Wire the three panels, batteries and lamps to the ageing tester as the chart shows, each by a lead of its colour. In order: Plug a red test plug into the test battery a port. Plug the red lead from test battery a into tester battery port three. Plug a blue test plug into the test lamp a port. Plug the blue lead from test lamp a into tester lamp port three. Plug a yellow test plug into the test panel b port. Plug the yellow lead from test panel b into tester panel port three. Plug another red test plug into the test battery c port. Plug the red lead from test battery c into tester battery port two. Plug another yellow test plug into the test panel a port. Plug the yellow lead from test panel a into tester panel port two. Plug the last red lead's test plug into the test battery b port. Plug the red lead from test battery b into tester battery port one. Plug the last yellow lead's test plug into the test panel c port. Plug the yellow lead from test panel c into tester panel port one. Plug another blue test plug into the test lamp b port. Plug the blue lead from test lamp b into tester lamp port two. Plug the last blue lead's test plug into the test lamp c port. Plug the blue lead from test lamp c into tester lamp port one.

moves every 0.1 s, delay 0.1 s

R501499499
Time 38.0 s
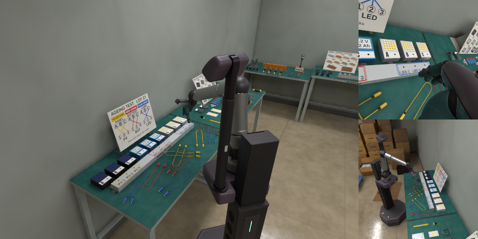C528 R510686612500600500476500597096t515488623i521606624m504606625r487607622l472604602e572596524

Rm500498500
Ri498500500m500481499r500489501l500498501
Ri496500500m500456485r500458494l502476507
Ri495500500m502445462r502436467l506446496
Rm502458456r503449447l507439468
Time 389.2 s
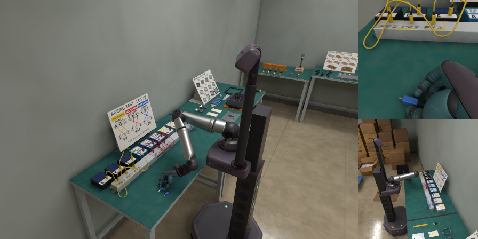C528 R473753514459579455426500567008t517530625i515563625m506544574r490540566l478539560e497675596

Rt498507499i500495500
Rt498507499i501494500
Ri501494500
Rt499502499i501496499
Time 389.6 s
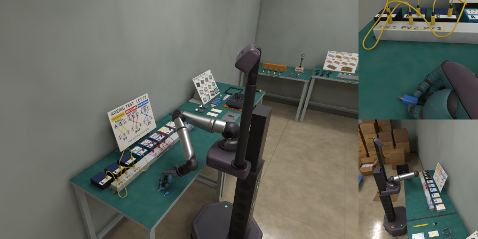C528 R472753514459579455426499567002t516536625i516560626m506544574r490540566l478539560e497675596

R502501498t499508497i501490496m500500498r500501498l501500498
R502497498t500514495i502485494m500500497r500500497l501500497
R502490499t500515494i502483493r500500497
R502483500t501515494m500500497r500500497l501500497
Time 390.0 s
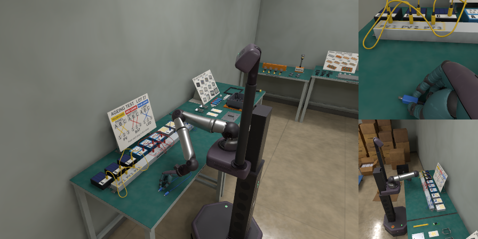C528 R472754514459580455426500567000t516537624i516559626m506544573r490540564l479539558e497675595

R501477501t501511496i502489496m500500497r500500497
R501475501t500507498i501493498m500500497r500500497l500500498
R501481500m500500497r500500497l500500498
Rm500500497l500500498
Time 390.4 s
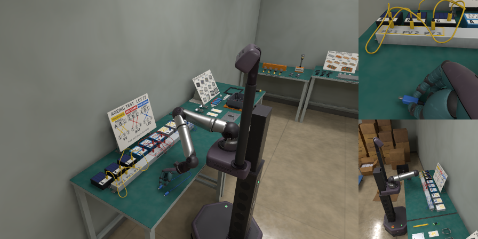C528 R473748514460580455426500567000t516536624i516558625m506544569r490540561l479539555e498670597

Rm500500497r500501498l500501498
hold
hold
R502497506501501499500t501508498i501493498m500500498r500501499l500501499
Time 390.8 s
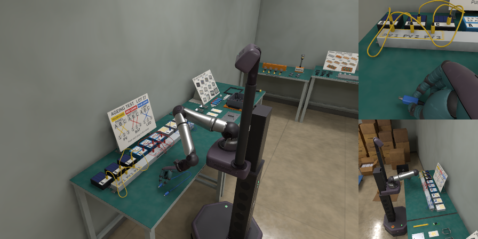C528 R473745514460580455426500567001t516536624i516559626m506545566r490540558l479540553e499668597

R503495515502502498500
R504490531504503496500e518485525
R507487546505504495500
R510483561506505493500
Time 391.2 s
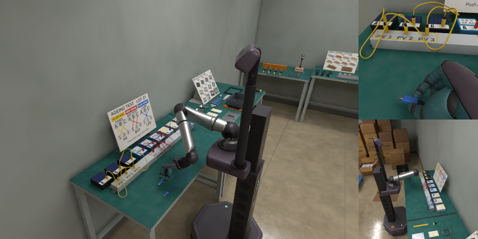C528 R473743520461582459428500569000t516536624i516559626m506545564r490541558l478541552e501666600

R513480570507506493500e553461548
R515479576507507492500e564458548
R517479578507507492500e572458544
R520479578507507491500e579457538
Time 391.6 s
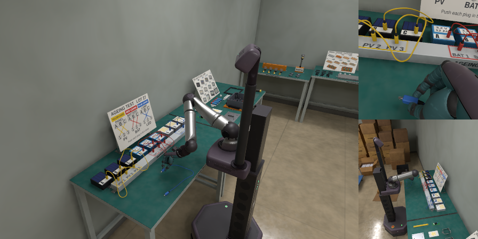C528 R475738540464587466432500573000t516536624i516559626m506545564r490541558l478541552e516654616

R522479578507506491500e585458529
R524480577507506491500e587459520
R525480577507506491500e589461511
R527481576507507491500e586464502
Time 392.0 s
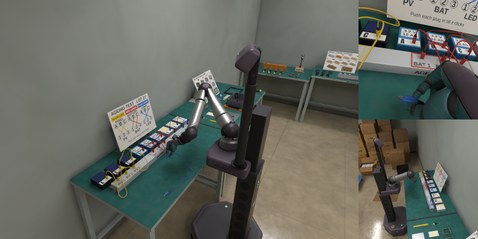C528 R481731569472593478438500578000t516536624i516559626m506545564r490541558l478541552e542640629

R529481575506507491500e584467493
R532482574506507491500e580469485
R536482572506506491500e576472478
R542482569506506490500e571475473
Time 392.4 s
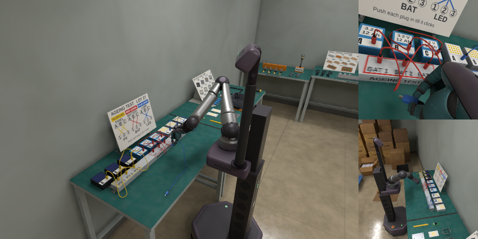C528 R490725595480597487444500583000t516536624i516559626m506545564r490541558l478541552e570629630

R546483566506507490500e566477469
R550483563505507490500e560481465
R552484562505507490500e554484463
R554484561505507490500i501492497r499501500e549487463
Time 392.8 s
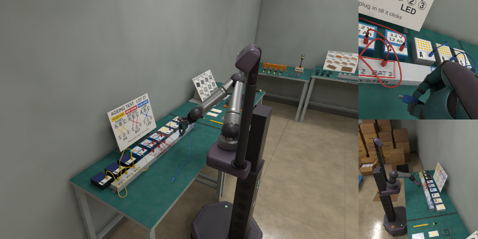C528 R504720618490599494451500587000t516536624i516559626m506545564r490541558l478541552e593621621

R555484560505507490500i501492498e542490465
R556485559505506490500t501509497i501491497r500501499
R556486559505506490500t501511497i502490497m500500499r500501499
R555486559504506489500t501512496i502488496l500501499
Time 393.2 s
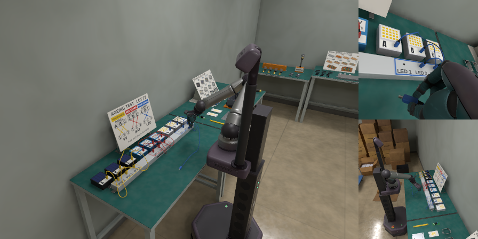C528 R519715637500600500457500590000t516536624i516559626m506545564r490542557l478541552e609618610

R554487561504507489500t501514495i502487495r500501499e518500484
R552487563504507489500t501515494i502485494e513504493
R548488565504507489500t501516494i503484494e509507502
R542489569504507489500
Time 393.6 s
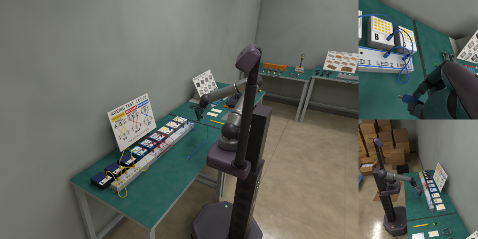C528 R538711661513599505464500593000t517537624i516558625m506545563r490543556l478542551e616617605

R532493572504507489500m500500499
R512505570503506489500
R491520565503506489500
R470535555503506489500e452536564
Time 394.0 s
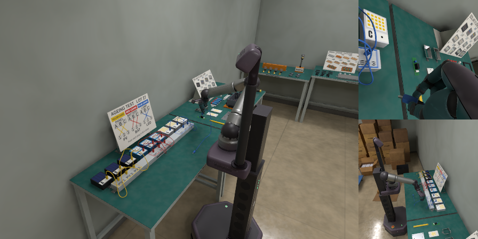C528 R546709685525597507471500596000t517537624i516558625m506545563r490543556l478542551e614621611

R455541547503507489500e441542565
R444532546503507489500e431544559
R437518549503506489500
R434505553503506489500
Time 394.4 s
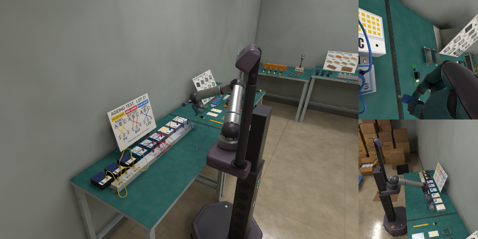C528 R535720699535593507478501598000t517537624i516558625m506545563r490543556l478542551e596634630

R435503552503506489500
R447516541503505491500
R463531527502503494500
R479536514
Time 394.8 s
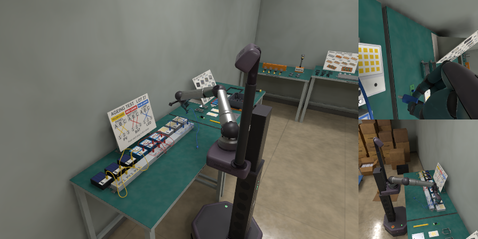C528 R513724717548588506485501599000t517537624i516558625m506545563r490543556l478542551e569648640

R490530506
R495518502
R498508499501500500500t501511497i501489497
R499502499t501507498i501493498
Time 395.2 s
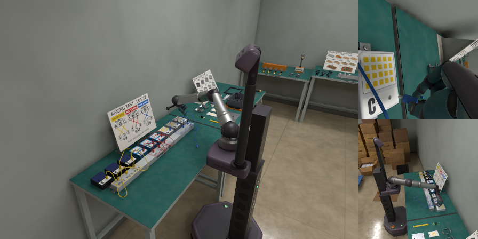C528 R509733719549587507486500599000t517537624i516558626m506545563r490543556l478542551e560657642

Rm500500501
Rr500500501l501499501
hold
hold
hold
